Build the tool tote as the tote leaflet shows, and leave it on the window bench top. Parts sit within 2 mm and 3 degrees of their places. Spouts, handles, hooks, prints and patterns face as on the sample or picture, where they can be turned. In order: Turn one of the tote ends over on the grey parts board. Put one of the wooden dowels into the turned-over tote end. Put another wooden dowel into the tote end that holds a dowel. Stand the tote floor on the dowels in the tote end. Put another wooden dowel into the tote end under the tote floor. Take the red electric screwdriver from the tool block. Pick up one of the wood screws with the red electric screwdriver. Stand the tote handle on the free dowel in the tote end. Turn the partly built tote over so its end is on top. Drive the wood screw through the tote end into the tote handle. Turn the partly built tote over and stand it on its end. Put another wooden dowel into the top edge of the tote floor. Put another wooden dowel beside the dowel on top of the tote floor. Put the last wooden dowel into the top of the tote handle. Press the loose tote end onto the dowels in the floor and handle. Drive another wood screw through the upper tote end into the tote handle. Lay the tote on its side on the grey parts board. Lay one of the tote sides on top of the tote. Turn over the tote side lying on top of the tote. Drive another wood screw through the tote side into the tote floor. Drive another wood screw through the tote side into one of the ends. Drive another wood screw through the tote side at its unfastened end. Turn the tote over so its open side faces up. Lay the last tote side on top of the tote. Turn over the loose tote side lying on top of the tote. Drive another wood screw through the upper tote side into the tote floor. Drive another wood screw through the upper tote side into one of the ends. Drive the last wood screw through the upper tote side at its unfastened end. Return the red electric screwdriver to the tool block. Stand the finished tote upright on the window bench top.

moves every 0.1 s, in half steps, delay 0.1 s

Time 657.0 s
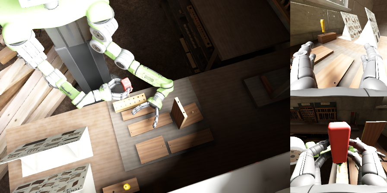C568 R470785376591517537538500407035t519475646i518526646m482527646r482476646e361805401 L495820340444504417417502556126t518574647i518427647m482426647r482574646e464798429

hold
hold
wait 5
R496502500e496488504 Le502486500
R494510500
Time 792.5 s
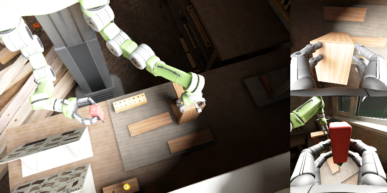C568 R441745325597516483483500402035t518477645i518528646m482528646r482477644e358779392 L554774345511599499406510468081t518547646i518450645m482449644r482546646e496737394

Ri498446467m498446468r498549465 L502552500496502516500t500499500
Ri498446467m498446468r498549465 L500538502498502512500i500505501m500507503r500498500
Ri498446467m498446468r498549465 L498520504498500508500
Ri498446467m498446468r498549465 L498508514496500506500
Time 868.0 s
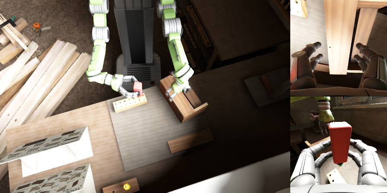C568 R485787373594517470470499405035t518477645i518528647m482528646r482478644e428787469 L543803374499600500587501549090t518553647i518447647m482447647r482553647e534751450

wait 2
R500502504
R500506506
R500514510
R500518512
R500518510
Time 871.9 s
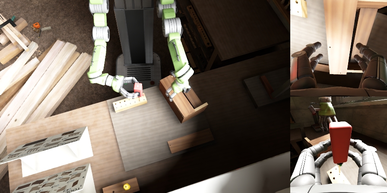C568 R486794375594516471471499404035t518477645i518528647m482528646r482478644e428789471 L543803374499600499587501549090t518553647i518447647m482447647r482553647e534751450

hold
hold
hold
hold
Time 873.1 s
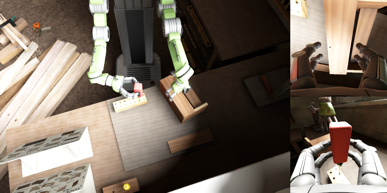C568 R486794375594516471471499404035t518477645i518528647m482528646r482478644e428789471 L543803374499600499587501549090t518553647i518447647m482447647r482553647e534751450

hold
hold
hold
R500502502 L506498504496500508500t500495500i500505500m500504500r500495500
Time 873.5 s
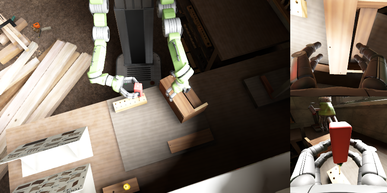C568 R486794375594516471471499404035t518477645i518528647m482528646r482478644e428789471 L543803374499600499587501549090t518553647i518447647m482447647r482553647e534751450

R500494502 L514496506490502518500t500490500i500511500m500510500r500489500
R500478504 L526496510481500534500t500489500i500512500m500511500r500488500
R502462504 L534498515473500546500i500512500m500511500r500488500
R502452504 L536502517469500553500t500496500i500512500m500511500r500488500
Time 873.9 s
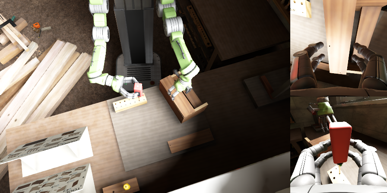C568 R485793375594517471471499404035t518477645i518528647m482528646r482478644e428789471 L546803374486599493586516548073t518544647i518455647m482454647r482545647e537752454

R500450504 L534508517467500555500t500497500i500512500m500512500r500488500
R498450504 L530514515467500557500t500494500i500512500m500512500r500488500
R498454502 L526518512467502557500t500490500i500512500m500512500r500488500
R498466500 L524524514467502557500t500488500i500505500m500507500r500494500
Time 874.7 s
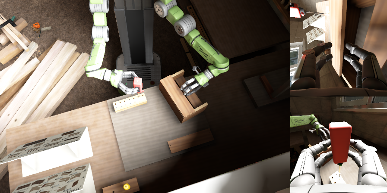C568 R486778375594517471471499404035t518477645i518528647m482528646r482478644e428785469 L556808379422546457540589522032t518525647i518477647m482477647r482522647e556765464

L506512514486500524500t500486496i500514495m500515495r500486495
L500506508t500505503i500487505m500487505r500514505
L496502504498500504500
hold
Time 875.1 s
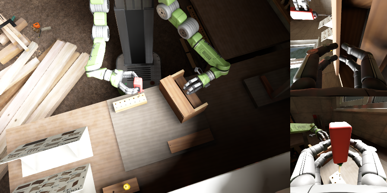C568 R486778375594517471471499404035t518477645i518528647m482528646r482478644e428785469 L558812381415525453521597512008t518514644i518491643m482490643r482509643e560770464

Ri499446467m499446468r499549465 Li500494501
Lm500498500
hold
hold
L494498500
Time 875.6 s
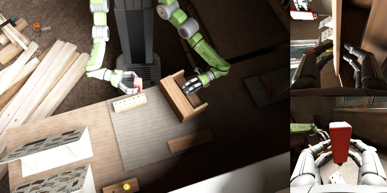C568 R486778375594517471471499404035t518477645i518528647m482528646r482478644e428785469 L558812381415524453521597512028t518522647i518478646m482478647r482522647e560770463

L488500498498500502500
L478500492498498504500
L470500487496498506500
L466500487494498510500
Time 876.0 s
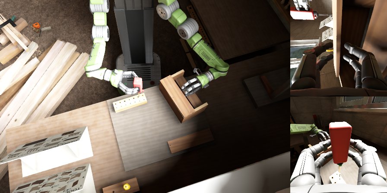C568 R486778375594517471471499404035t518477645i518528647m482528646r482478644e428785469 L556812380415522452519597511028t518522647i518478646m482478647r482522647e559771463

L468502487492498514500
L472504490490500518500
L478506492488500520500
L484504494490500518500
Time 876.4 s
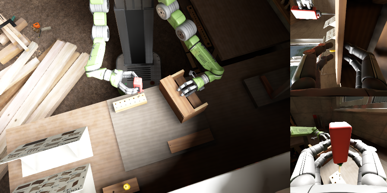C568 R486778375594517471471499404035t518477645i518528647m482528646r482478644e428785469 L549812377414511451510599506028t518522647i518478646m482478647r482522647e558773462

L490500498492500512500
L494498500
hold
hold
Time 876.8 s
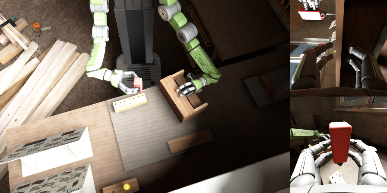C568 R486778375594517471471499404035t518477645i518528647m482528646r482478644e428785469 L547813376413500450500600500028t518522647i518478646m482478647r482522647e559775459

hold
Lt500497500i500502500m500503500r500497500
Lt500495500i500504500m500505500r500495500
Lt500495500i500504500m500505500r500495500
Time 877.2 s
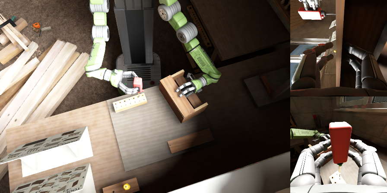C568 R486778375594517471471499404035t518477645i518528647m482528646r482478644e428785469 L547813376413501450501600500027t518521647i518478646m482478647r482521647e559774459

Lt500495500i500504500m500505500r500495500
Lt500495500i500504500m500505500r500495500
Lt500495500i500504500m500505500r500495500
Lt500495500i500504500m500505500r500495500
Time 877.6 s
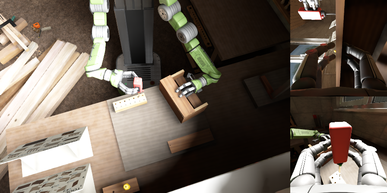C568 R486778375594517471471499404035t518477645i518528647m482528646r482478644e428785469 L547813375413501450501600500014t518514647i518484646m482485647r482515647e559774459

Lt500495500i500504500m500505500r500494500
Lt500500499i500504501m500501500r500499500
Lt500501499i500505500
Lt500493497i500507497m500509496r500491496
Lt500487496i500513494m500516493r500483493
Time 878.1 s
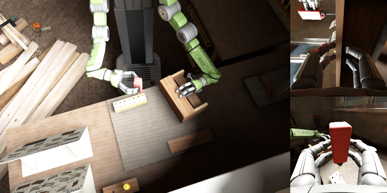C568 R486778375594517471471499404035t518477645i518528647m482528646r482478644e428785469 L547813375413501450501600500010t518513647i518487647m482487647r482513648e559774459

Lt500483493i500518490m500521490r500477489
hold
Lt500486493i500519491m500521490
Lr500480490
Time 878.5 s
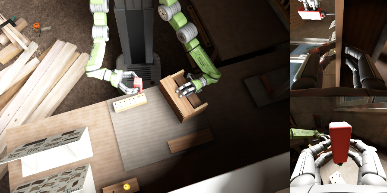C568 R486778375594517471471499404035t518477645i518528647m482528646r482478644e428785469 L547813375413501450501600500006t518510646i518488646m482488647r482510647e559775459

hold
hold
L498496504
L498484504502500502500
L498468502506500504500
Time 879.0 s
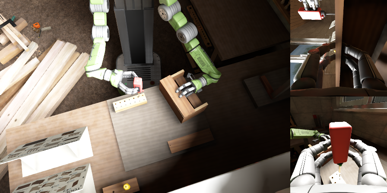C568 R486778375594517471471499404035t518477645i518528647m482528646r482478644e428785469 L547813376413501450501600500006t518510646i518488646m482488647r482510647e559775459

L498446502514500508500
L496426502524500514500
L498412504538500523500
L498410504549500531500
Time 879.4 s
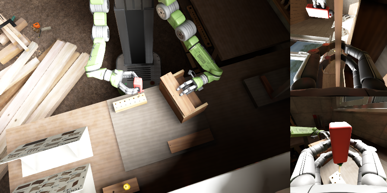C568 R486778375594517471471499404035t518477645i518528647m482528646r482478644e428785469 L547805375413501450496600508006t518510646i518488646m482488647r482510647e556771462

L498412502561500537500
L498418502569500543500
L498428502575500545500
L498440502579500547500
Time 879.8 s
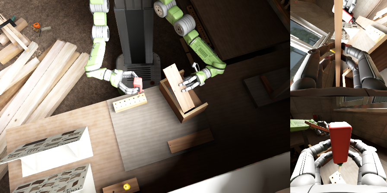C568 R486778375594517471471499404035t518477645i518528647m482528646r482478644e428785469 L547785375414500450471581550006t518510646i518488646m482488647r482510647e554763465

L498452502579500547500
L498464504577500547500
L498478504577502545500
L498490502579502545500
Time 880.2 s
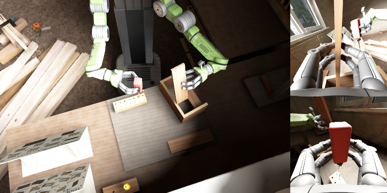C568 R486778375594517471471499404035t518477645i518528647m482528646r482478644e428785469 L547775375414500450452528583006t518510646i518488646m482488647r482510647e553757466

L498506502579500547500
R500496502 L500518504577498547500
R514490498 L500530504577500545500t500487494i500520490
R534480493500496500500 L498542504579500545500
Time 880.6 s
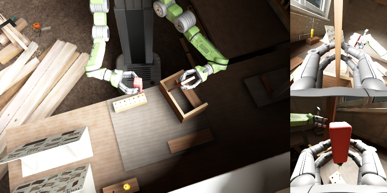C568 R486778375594517471471499404035t518477645i518528647m482528646r482478644e428785469 L547776375413500450454462580006t518510646i518488646m482488647r482510647e554757465

R562462485500492500500 L498556502577500545500
R584448477500490500500 L498570502575500543500
R600438474500490500500 L500578502571500539500
R606434474500490500500 L498582504563500537500
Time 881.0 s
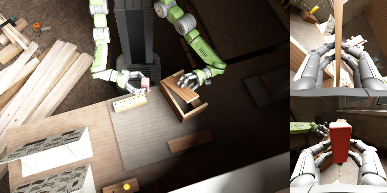C568 R498771372595517476475499403035t518477645i518528647m482528646r482478644e432782461 L547787375413500450475414544006t518510646i518488646m482488647r482510647e555762463

R606438482500492498500 L498580504551498529500
R604450490500492498500 L498574504540500521500
R590470502498492500500 L498558504524500512500
R574484511498494500500 L498542502512500508500
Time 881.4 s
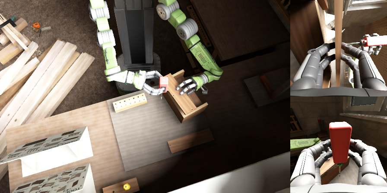C568 R521760367597517483483500402035t518477645i518528647m482528646r482478644e441773449 L547805375413500450497400506006t518510646i518488646m482488647r482510647e558768460

R554500517500496500500 L496524502
R536508519500496500500 L496510502
R522508516 L496502502500500498500
R512504512
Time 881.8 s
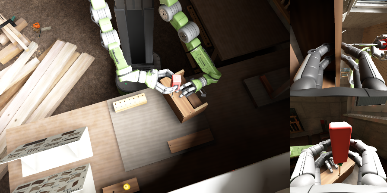C568 R534760369598517487487500401035t518477645i518528647m482528646r482478644e447771447 L547812375413499451501400501006t518510646i518488646m482488647r482510647e560770457

hold
R498498504t501538479i499446467m499446468r499549464 L498496504
Ri499446467m499446468r499549464
Ri499446467m499446468r499549464
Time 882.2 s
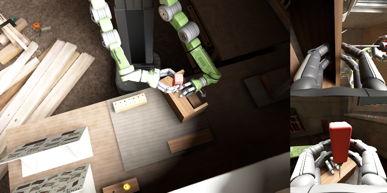C568 R536760371598517487487500401035t518477645i518528647m482528646r482478644e448772448 L547812375413499451500400501006t518510646i518488646m482488647r482510647e560770457

hold
hold
hold
hold
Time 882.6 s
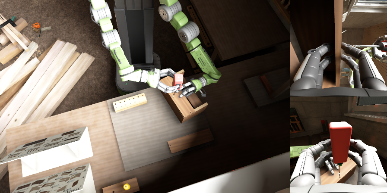C568 R536761371598517487487500401035t519477645i518528647m482528646r482478644e448772448 L547812375413499451500400501006t518510646i518488646m482488647r482510647e560770457

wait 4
L496496502
hold
hold
L498496504t500488495i500521489
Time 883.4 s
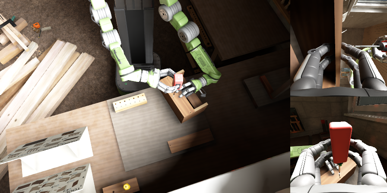C568 R536761371598517487487500401035t519477645i518528647m482528646r482478644e448772448 L547812375413499451500400501006t518510646i518488646m482488647r482510647e560770457

hold
Le500506500
Le498512500
L496496502500502500500
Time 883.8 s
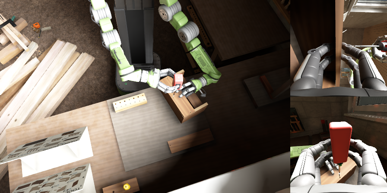C568 R536761371598517487487500401035t519477645i518528647m482528646r482478644e448772448 L547812375413499451500400501006t518510647i518488646m482488647r482510647e560771458

L496496502
L498498502
L498502504
hold
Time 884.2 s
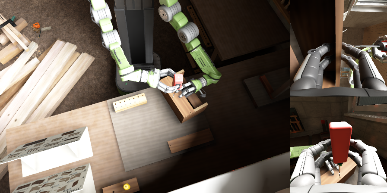C568 R536761370598517487487500401035t519477645i518528647m482528646r482478644e448772448 L547812375413499451500400500006t518510647i518488646m482488647r482510647e560772457

hold
L496498502
L496498502
hold
hold
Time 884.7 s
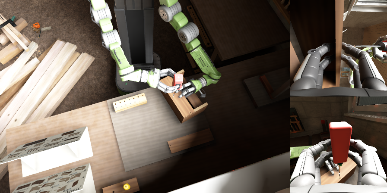C568 R536761371598517487487500401035t519477645i518528647m482528646r482478644e448772448 L546813375413499451500400500006t518510647i518488646m482488647r482510647e560772457

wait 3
L498496504
Le500506500
Re502498496 L500496504e498514502
Re500494496 Le498514504
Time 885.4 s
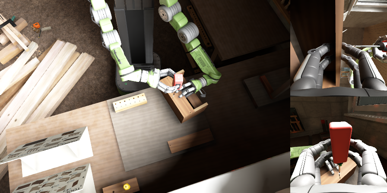C568 R536761371598517487487500401035t519477645i518528647m482528646r482478644e448772448 L547812375413500451500400501006t518510647i518488646m482488647r482510647e560772457

hold
L498498504
Re500496498 Le500508500
hold
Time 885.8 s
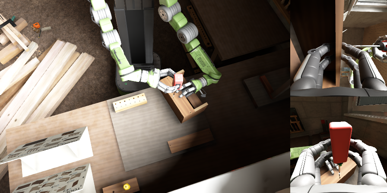C568 R536761371598517487487500401035t519477645i518528647m482528646r482478644e448772448 L547812375413500451500400500006t518510647i518488646m482488647r482510647e559774458

hold
hold
hold
hold
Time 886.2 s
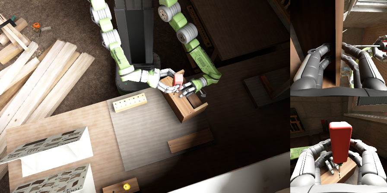C568 R536760371598517487487500401035t519477645i518528647m482528646r482478644e448772448 L547812375413500451500400500006t518510647i518488646m482488647r482510647e559775459

hold
hold
hold
L496496502
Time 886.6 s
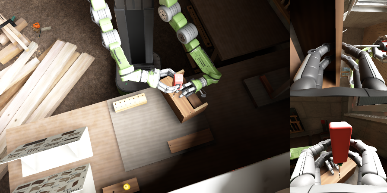C568 R536761371598517487487500401035t519477645i518528647m482528646r482478644e448772448 L547812375413500451500400500006t518510647i518488646m482488647r482510647e559775459

hold
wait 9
R496498504
R496500504
R496504504
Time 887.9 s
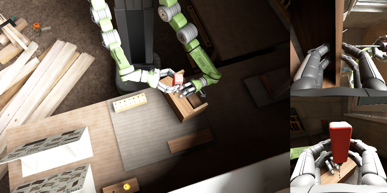C568 R536761371598517487487500401035t519477645i518528647m482528646r482478644e448772448 L547812375413500451500400500006t518510647i518488646m482488647r482510647e559775459

R494508502
R494510502
R496508502
R496508504
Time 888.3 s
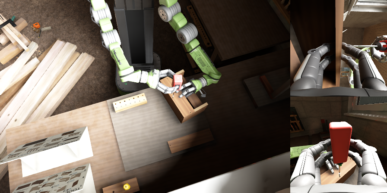C568 R536763370598517487487500401035t519477645i518528647m482528646r482478644e447772448 L547812375413500451500400500006t518510647i518488646m482488647r482510647e559775459

R498506504
R498504504
R498502504
hold
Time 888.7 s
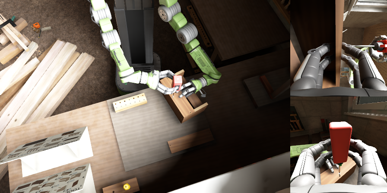C568 R536765371598517487487500401035t519477645i518528647m482528646r482478644e447773449 L547812375413500451500400500006t518510647i518488646m482488647r482510647e559775459

hold
hold
hold
hold
